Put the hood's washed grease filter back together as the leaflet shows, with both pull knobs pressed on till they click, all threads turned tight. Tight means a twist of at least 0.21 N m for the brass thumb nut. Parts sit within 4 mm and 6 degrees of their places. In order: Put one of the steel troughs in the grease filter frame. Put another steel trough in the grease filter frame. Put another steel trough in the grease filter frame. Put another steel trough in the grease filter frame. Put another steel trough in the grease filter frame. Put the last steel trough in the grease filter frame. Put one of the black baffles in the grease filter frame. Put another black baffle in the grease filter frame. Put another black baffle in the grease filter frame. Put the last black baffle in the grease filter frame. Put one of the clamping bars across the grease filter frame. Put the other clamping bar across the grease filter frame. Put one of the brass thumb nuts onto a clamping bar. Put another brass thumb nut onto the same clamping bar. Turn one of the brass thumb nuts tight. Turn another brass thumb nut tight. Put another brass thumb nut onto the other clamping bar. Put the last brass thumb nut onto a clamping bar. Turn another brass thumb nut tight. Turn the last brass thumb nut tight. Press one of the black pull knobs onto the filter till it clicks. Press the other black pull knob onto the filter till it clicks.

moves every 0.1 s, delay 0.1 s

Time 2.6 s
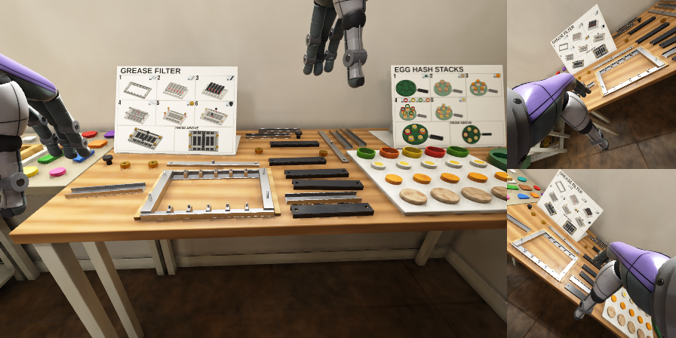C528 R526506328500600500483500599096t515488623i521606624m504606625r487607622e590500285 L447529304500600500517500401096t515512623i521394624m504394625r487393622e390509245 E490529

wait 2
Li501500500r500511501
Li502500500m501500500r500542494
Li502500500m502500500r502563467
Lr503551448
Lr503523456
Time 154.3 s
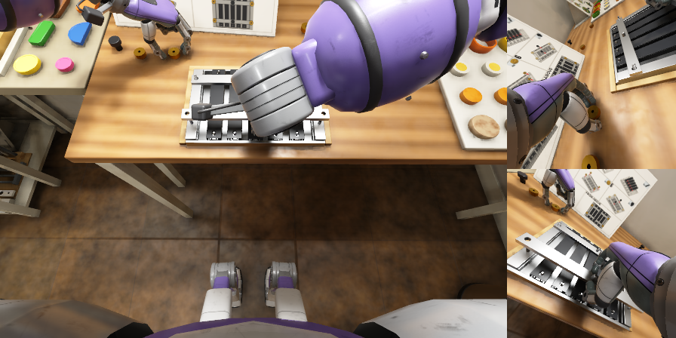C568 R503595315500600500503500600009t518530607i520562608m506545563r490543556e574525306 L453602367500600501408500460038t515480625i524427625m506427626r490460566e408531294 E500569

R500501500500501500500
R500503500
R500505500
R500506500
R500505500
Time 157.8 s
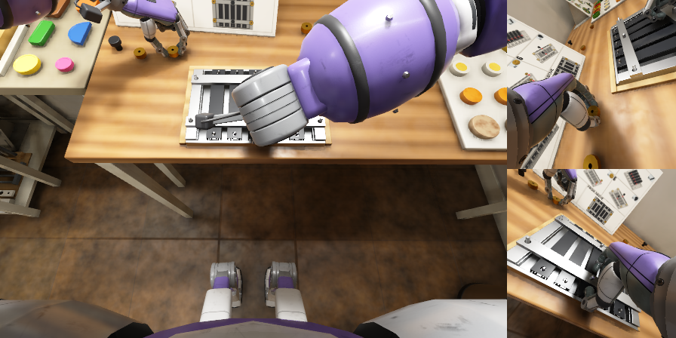C568 R503600315500600500504500600023t516519606i517570608m506544574r490540566e573528306 L453601367500600501408500460020t516472624i524437625m506436625r490460561e407530294 E500569

R500479500t501505500e502486500 L500479500r500499497
R500479500e502486500 L500477500t501486496
R500480500 L500477500i499507498
R500486500 L500483500r500499499
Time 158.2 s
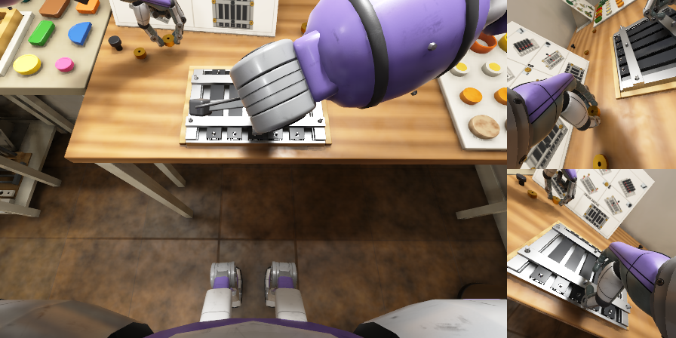C568 R503592315500600500504500600018t517524607i517570608m506544574r490540566e574523306 L453592367500600501408500460020t516471624i524437625m506436625r490459557e405526293 E500569

R500490500 L500489500t501485496
L500496500
Lr500499499
hold
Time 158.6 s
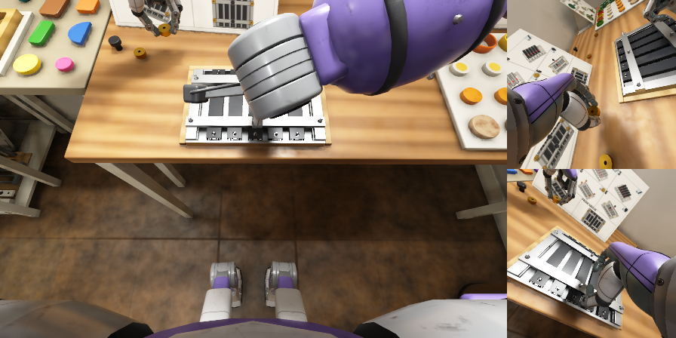C568 R504587315500600500504500600018t517524607i517570608m506544574r490540566e574520305 L453587367500600501408500460019t516471624i524438625m506436625r490458556e405524293 E500569

hold
Rt500500501i499501502m500500501
Rt501495509i499508511m499501512
Rt501482516i501522516m499514535
Rt501471515i505530513m499537546
Rt498471507i504522505m501557536
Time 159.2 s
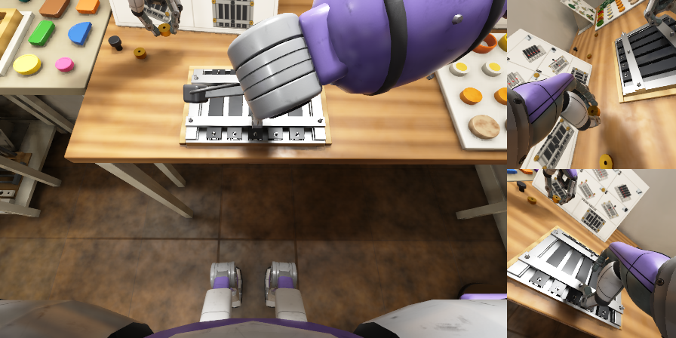C568 R504587315500600500504500600030t518518616i516580620m505545589r490540566e574520305 L453587367500600501408500460019t516471624i524438625m506436625r490457556e405524293 E500569

Rt498482501i503510500m501543516
Rt498493499i504505499m501526502
Rt499497499m501512499
hold
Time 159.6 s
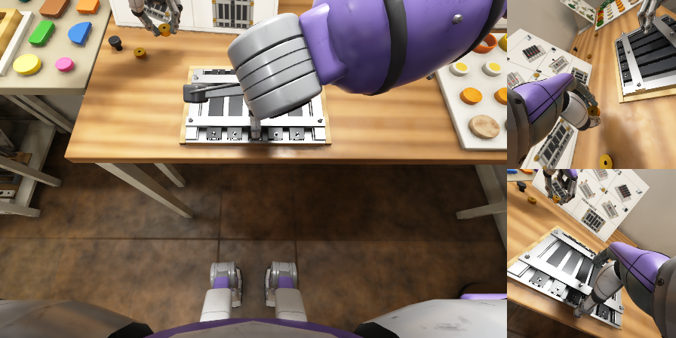C568 R504587315500600500504500600096t516490624i522604625m506599625r490540566e574520305 L453587367500600501408500460019t516471624i524438625m506436625r490457556e405524293 E500569

Rt499498500m500503500
hold
hold
hold
R501496502t500510501i500495501m500494500
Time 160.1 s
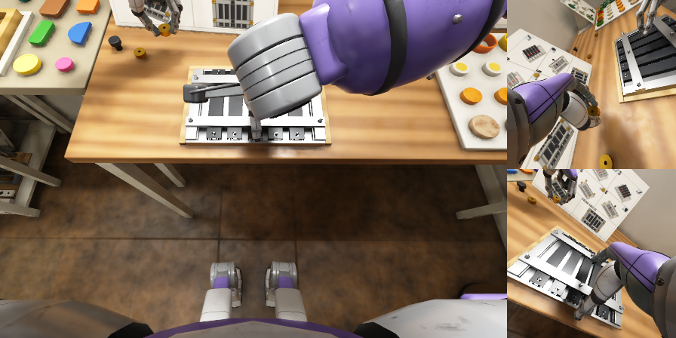C568 R504587315500600500504500600096t515488623i524606624m506606625r490540566e574520305 L453587367500600501408500460019t516471624i524438625m506436625r490457556e405524293 E500569

R503492506t500516501i500490501m500489500
R507494516500498500500t500515501i500488501m500487500 L500499500
R511497527500495500500t500513500i500488500m500487500e520493492
R516499536500493500500t500513500i500489500m500488500e524493489
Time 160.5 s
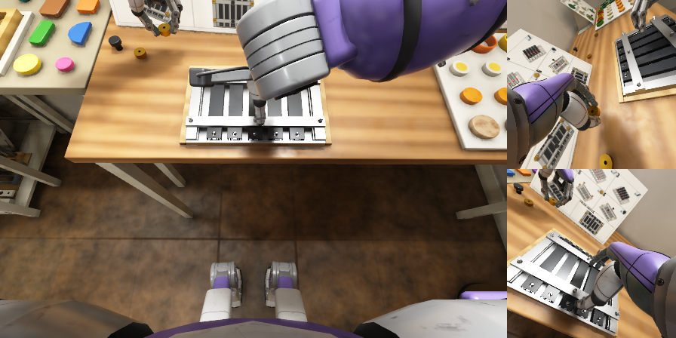C568 R506585320500600500501500600076t515503624i524594626m506594625r490540566e577518304 L453587367500600501408500460019t516471624i524438625m506436625r490457556e405524293 E500569

R519499544500493500500t500514500i500489500m500488500e526495488
R521500547500493500500t500511500i500489500m500488500e521497489
R522500548500492500500t500503500i500488500m500489500e518498490
R521499548501492501500t500502500i500495500m500495500e513499492
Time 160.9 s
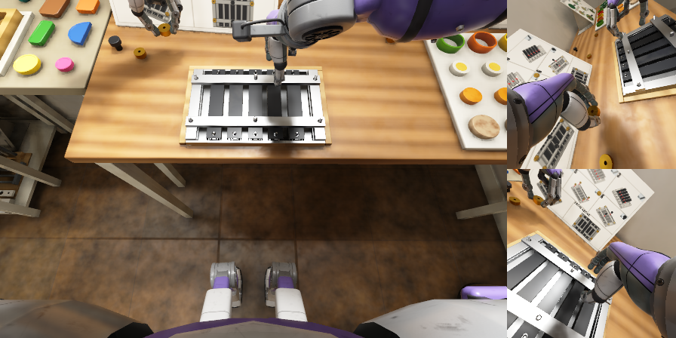C568 R514585339501600499490501600046t515518624i524580626m506579625r490540566e587516300 L453587367500600501408500460019t516471624i524438625m506436625r490457556e405524293 E500569

R521500548501492501500t500502500i500495500m500497500e508499495
R522500549501492500500t500504500i499498500
R521500548500492500500t500501500i500498500
R520500548500492501500t500502500i500498500m500498500
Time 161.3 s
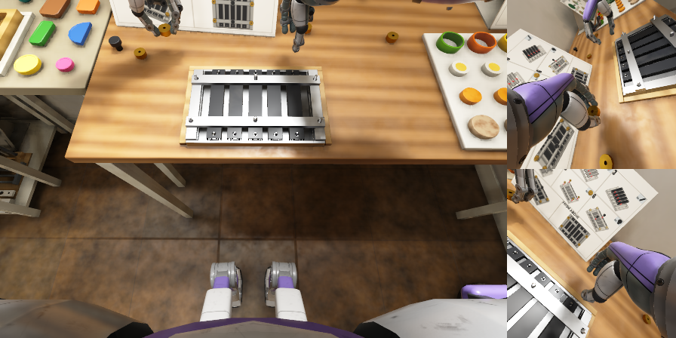C568 R523585360500600500478500598039t515520624i524574626m506574625r490540566e591516298 L453587367500600501408500460019t516471624i524438625m506436625r490457556e405524293 E500569

R520500548501492501500t500499500i500499500m500499500
R519503545501492500500i500500499
R518508541501493500500i500501500
R513515532501495500500
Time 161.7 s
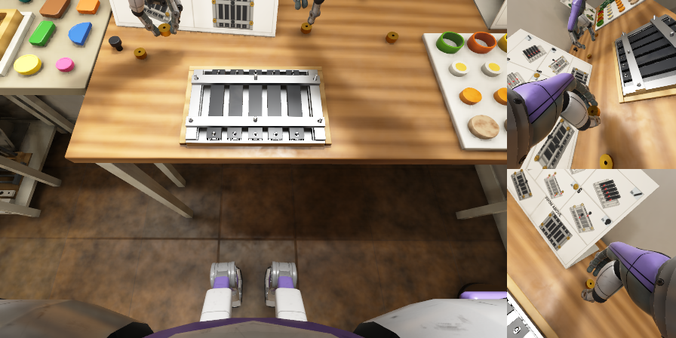C568 R532586381500600500466500594038t515520624i524573625m506573625r490540566e587519300 L453587367500600501408500460019t516471624i524438625m506436625r490457556e405524293 E500569

R508520521500497500500
R504518511500498500500t500501500e489511504
R502513504
R500506501
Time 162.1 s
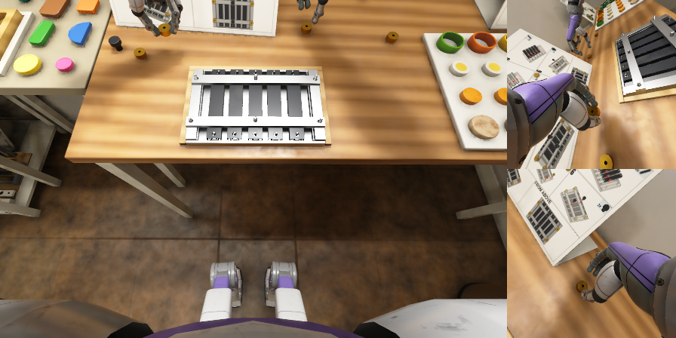C568 R536593389500600500462500593038t515520624i524574626m506573625r490540566e580526303 L453587367500600501408500460019t516471624i524438625m506436625r490457556e405524293 E500569

hold
hold
R499506500
R499511501
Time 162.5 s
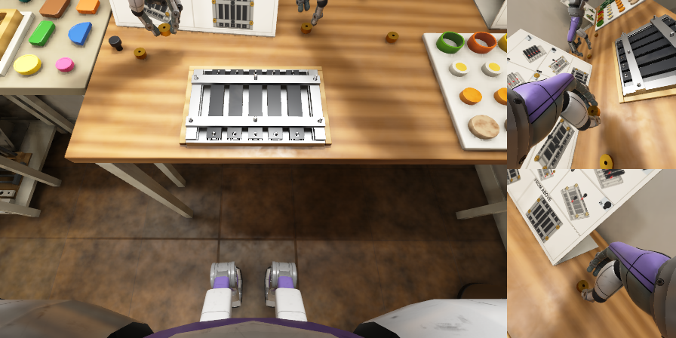C568 R536594389500600500462500593038t515521624i524573626m506573625r490540566e580527303 L453587367500600501408500460019t516471624i524438625m506436625r490457556e405524293 E500569

R499516500
R500518500
R500515500
R500510500
